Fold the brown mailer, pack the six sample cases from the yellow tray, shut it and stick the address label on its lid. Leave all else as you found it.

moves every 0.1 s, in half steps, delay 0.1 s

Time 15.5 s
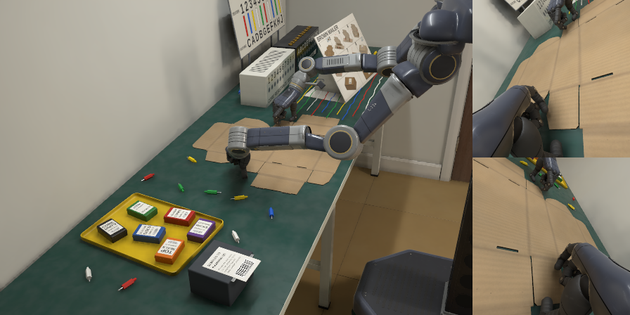C530 R536715685489599492421486440029t516517607i516578607m506544575r490540566l479539560e635659687 L495716603499599514505514401030t516484607i516422607m506456574r490460566l479461559e563660539

R496500489 Lt499500500
R490500503
R485500515t501499500
R491500512 L502500499
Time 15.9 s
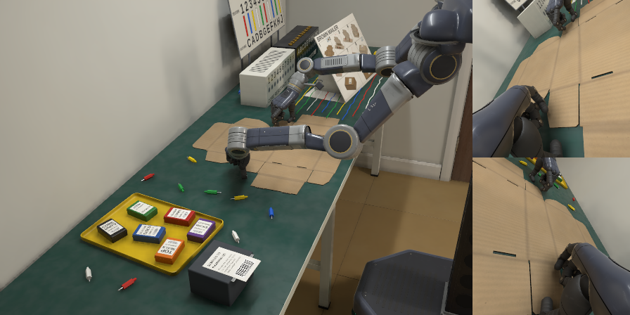C530 R534715684489599492421486440029t516517607i516578607m506544575r490540566l479539560e633658687 L495716603499599514505514401030t516484607i516422607m506456574r490460566l479461559e563659539

hold
hold
R501494502t499499500 L506498499500498500500
R502488504501498502500 L511498499
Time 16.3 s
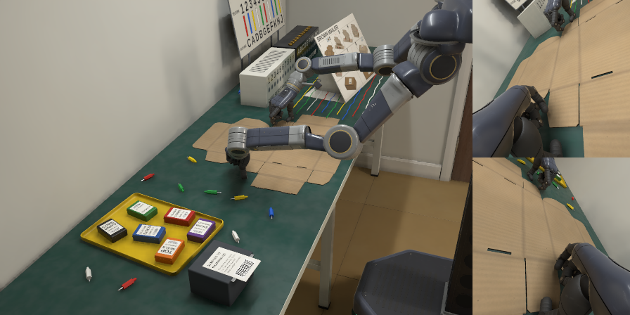C530 R533715685489599492421486440029t517516607i516578607m506544575r490540566l479539560e631657687 L495716602499599514505514401029t516484607i516422607m506456574r490460566l479461559e563659539

R505488509 L510498501502498499500
R510492515e499490510 L507498505
R510500515e498492508 L506498506
R507508512t500501500 L506500506
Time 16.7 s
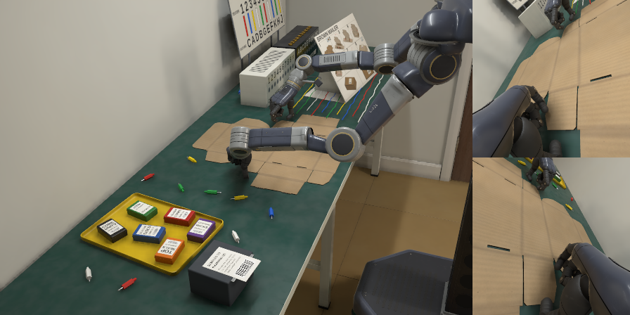C530 R534713687488599492422486440030t516516607i516578607m506544575r490540566l479539560e632656688 L496716603500599514507514401030t515484607i516422607m506456574r490460566l479461559e564661538

R505510504 L506500506
R502506499 L506502506t501500500
R500504491 L508502510e497496499
R497500486 L509500513
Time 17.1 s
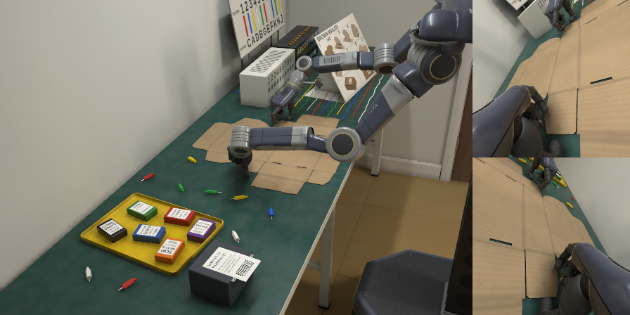C530 R535715688488599492421486440029t516517607i516578607m506544575r490540566l479539560e631656688 L497716605499599514507514401030t515484607i516422607m506456574r490460566l479461559e564661539

R496498484 L507500512
R497496486498498501500 L507500512
R498492488492498502500t501501499 L508494510508500498500
R497486490485500506500 L507486508515500494500
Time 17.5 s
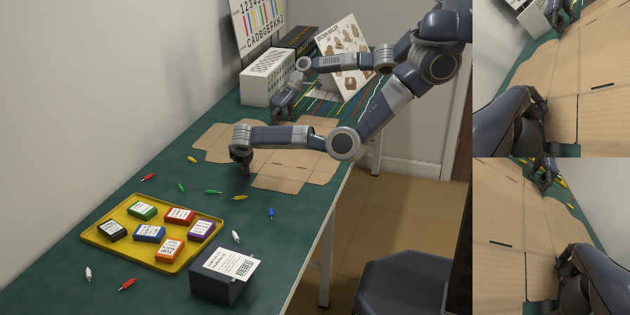C530 R534715687488599491422485439031t514514608i516578607m506544575r490540566l479539560e631656687 L498716606499599514506514401032t514486608i516422607m506456574r490460566l479461559e564661539

R498476492481500508500t503502498 L506478506519500492500t503497499
R500470488483500507500t503503498 L507470508519500492500t504496498
R498464483489500506500t504503498 L509464513
R494462476t504503498 L512460521t504495498
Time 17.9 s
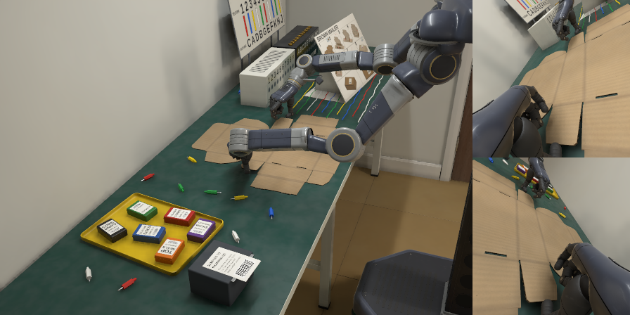C530 R534710686484597481423475442031t514514607i516578607m506544575r490540566l479539560e631657688 L498711607504597525507525403032t514486608i516422607m506456574r490460566l479461559e564661538

R491460466t505504498 L517458532t505495498
R487462459497500499500 L521462539
R483470452e493496499 L523470547
R480482447e492498498 L524482553
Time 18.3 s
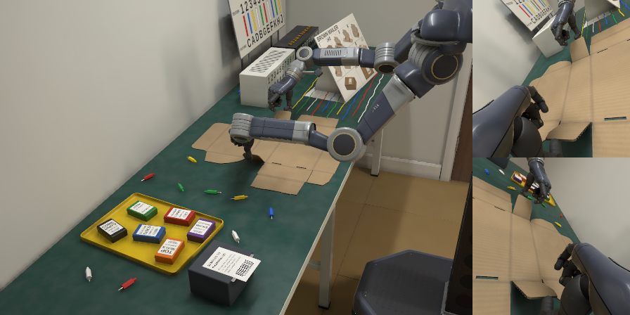C530 R531700681483596480423474442027t516519606i516578607m506544575r490540566l479539560e632656688 L500701612504597526507525404027t516482606i516422607m506456574r490460566l479461559e564661538

R479504441t503498500 L528506560
R476526436t502497501 L533530564t501502500
R476546436t502495501 L531548561t500504502
R476548447t500494501 L521540555t499505501
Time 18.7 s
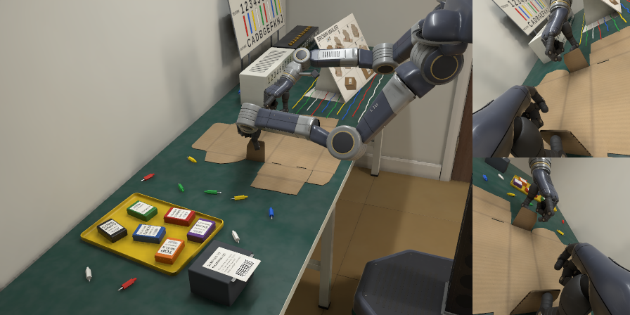C530 R526701668484597479423475442027t518519606i516578607m506544575r490540566l479539560e629656687 L507702624505597525507525403027t519481606i516422607m506456574r490460566l479461559e565662542

R485534460t499496501 L518536538t498503501
R493534470t498498500m500499500 L517534527t498502500
R496526480t498499500 L513526516t498501500e501500511
R498522488t498500500 L509522509t498501500e499498507
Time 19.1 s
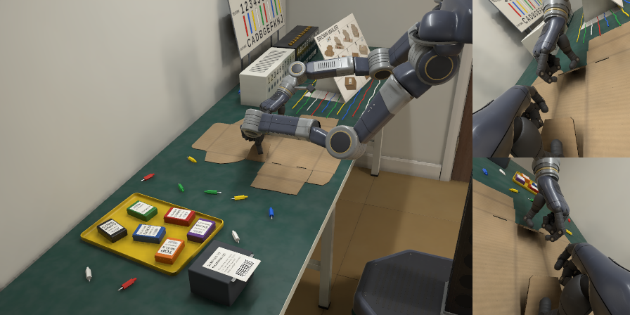C530 R522709660484596479423474442030t517515607i516578607m506544575r490540566l479539560e625658681 L510710633505596526507525404030t517484607i516422607m506456574r490460566l479461559e567664547

R501514493 L503514505e498498505
Le498498505
Rt499500500 L502498499
hold
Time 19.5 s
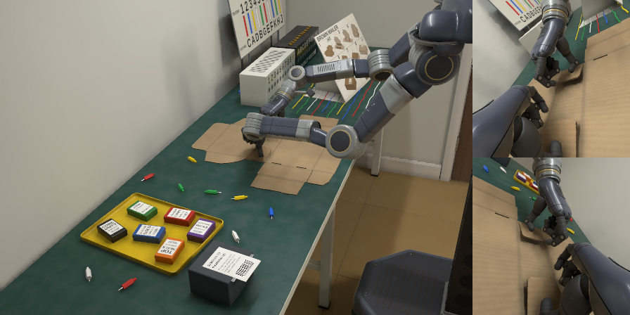C530 R522712659483596479423474442030t516515607i516578607m506543574r490540566l479539560e624659679 L510712634505596526508526404030t515485607i516422607m506456574r490460566l479461559e567664547

hold
R502482504t500501499 L499482494
R505464509 L495466487t501500500
R512452526 L488454470500498500500
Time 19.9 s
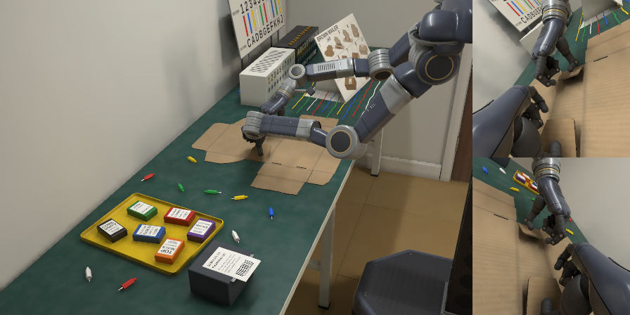C530 R522709660483596479423474442029t515516607i516578607m506543574r490540566l479539560e625659680 L510710633505596526507526404030t515485607i516422607m506456574r490460566l479461559e567664547

R521448539500498500500e512484530 L485448456
R531438544t500499500e522484536 L487438443
R544434540e534490536 L498434437
R568456520504496498500 L529452436498504501500
